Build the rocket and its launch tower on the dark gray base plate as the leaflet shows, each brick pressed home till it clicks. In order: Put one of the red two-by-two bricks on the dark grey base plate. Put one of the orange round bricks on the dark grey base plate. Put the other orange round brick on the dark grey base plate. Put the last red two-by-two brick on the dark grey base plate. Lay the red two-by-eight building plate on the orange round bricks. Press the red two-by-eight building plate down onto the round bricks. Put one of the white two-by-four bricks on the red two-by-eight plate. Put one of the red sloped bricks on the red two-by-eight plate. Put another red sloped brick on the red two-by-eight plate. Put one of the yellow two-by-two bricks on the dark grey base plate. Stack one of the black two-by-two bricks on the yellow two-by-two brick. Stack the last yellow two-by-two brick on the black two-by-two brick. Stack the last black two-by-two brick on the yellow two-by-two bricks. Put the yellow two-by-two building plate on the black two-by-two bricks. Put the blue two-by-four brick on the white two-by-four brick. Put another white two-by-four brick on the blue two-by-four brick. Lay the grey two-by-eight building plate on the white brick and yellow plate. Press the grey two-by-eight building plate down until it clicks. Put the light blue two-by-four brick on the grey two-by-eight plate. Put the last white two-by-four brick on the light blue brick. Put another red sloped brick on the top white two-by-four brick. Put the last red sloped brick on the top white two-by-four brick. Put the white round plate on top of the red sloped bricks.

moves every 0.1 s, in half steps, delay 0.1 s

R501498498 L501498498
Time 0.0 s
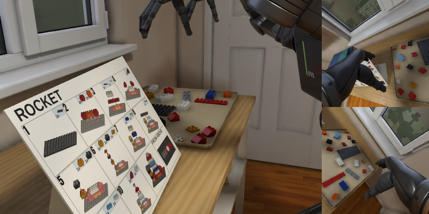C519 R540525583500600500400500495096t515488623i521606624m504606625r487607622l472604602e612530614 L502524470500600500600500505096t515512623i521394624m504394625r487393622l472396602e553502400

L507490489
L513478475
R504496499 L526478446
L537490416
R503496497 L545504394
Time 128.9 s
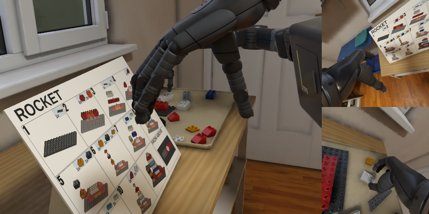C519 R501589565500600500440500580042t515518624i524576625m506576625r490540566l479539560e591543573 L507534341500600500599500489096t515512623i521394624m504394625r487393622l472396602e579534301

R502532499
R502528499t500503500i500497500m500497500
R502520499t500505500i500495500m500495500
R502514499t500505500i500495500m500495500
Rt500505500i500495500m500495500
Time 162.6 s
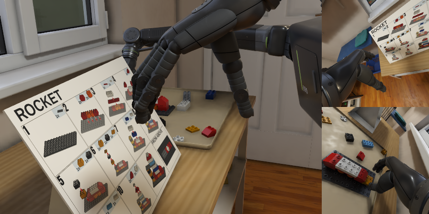C519 R466588539500600498463499407043t515517624i523575625m506575625r490541561l478540555e547535552 L507533341500600500599500489096t515512623i521394624m504394625r487393622l472396602e580534301

R439480421501538502500t500501500r500500502l500500502e478476474
R457500442501528502500r500500502
R474514467501516502500r500500502l500500502
R490518488r500500502
R497512497498502501500l501500501
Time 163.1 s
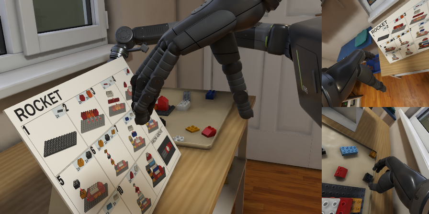C519 R454587525500600500443500418042t515518624i523575625m506576625r490541564l478539559e543531546 L507534341500600500599500489096t515512623i521394624m504394625r487393622l472396602e580534301

hold
hold
hold
R502506499500502500500
R500516500
R500526500
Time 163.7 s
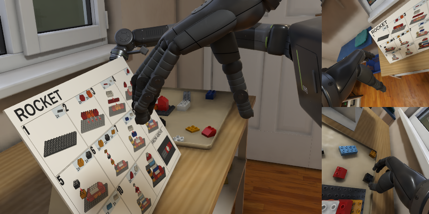C519 R454588525500600500442500418042t515518624i523575625m506576625r490541566l479539559e542532546 L507534341500600500599500489096t515512623i521394624m504394625r487393622l472396602e580534301

R501532502
R503534500
R503530500t500503500i501497500m500497500
R503520500t500505500i501495500m500495500
R503514500i500495500m500495500
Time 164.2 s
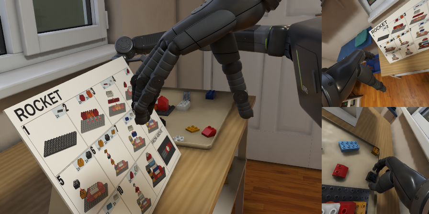C519 R454595525500600500442500419041t515519624i523575625m506575625r490541566l479539559e542536546 L507534341500600500599500489096t515512623i521394624m504394625r487393622l472396602e580534301

R501506502t500504500i500495500m500495500
R501504502t500504500i500495500m500495500
Rt500504500i500495500m500495500
Rt500499500i500499500m500499500
Rt501512497i499494498m500495498r500500499l500500499
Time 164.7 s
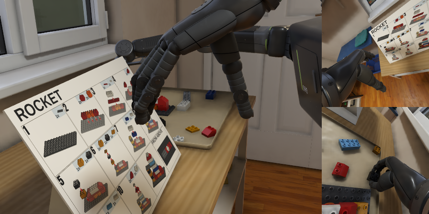C519 R454598525500600500442500419029t515523625i524567626m506568626r490541566l479539559e542537546 L507534341500600500599500489096t515512623i521394624m504394625r487393622l472396602e580534301

R504498502t502525492i498489496m500489495r500500497l500500497
R504480502500498500500t503534487i498484494m500485493
R508458509500494500500t503532488i498484495r500500497
R524442532500484500500t503532488m499485494r500500497l501501498e511474509
R546442558500472500500l501501498e518476519
R559454576500464500500r500500497l501501498e522486520
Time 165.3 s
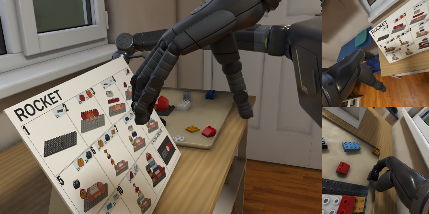C519 R457591528500600500447500415025t515526624i524566625m507567625r490541561l479540555e542535547 L507534341500600500599500489096t515512623i521394624m504394625r487393622l472396602e580534301

R560468577500464500500t504532488l500500498e517496517
R550490562500472500500r500501497l500500498e510504512
R535506541499482498500e505508506
R520514520499490498500r500501498l500501498
R508514509
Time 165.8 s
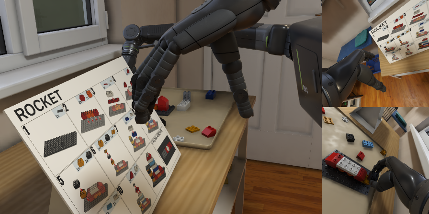C519 R468587542500600500467500405025t515526624i524567625m506567625r490541558l479540553e547533551 L507534341500600500599500489096t515512623i521394624m504394625r487393622l472396602e580534301

hold
R503502500i498483495r500501499l500501499
hold
hold
hold
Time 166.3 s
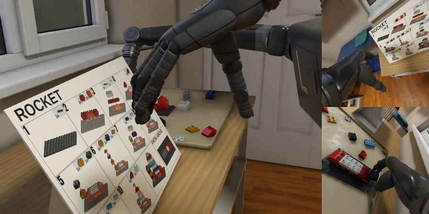C519 R468588543500600500468500405025t515526624i524566625m506567625r490542556l478542551e547534551 L507534341500600500599500489096t515512623i521394624m504394625r487393622l472396602e580534301

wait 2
R509506498502506499500
R513512497500508497500
R510514497
R502510499
R498500501
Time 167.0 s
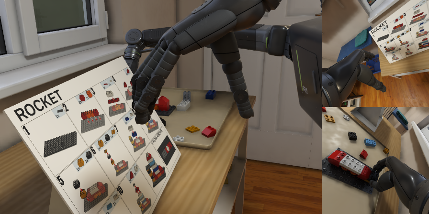C519 R469591542501600500465500406025t515526624i524566625m506567625r490542556l478542551e549535553 L507533341500600500599500489096t515512623i521394624m504394625r487393622l472396602e580534301

R501494507
R501494504
R502498499
R502504496
R502512499
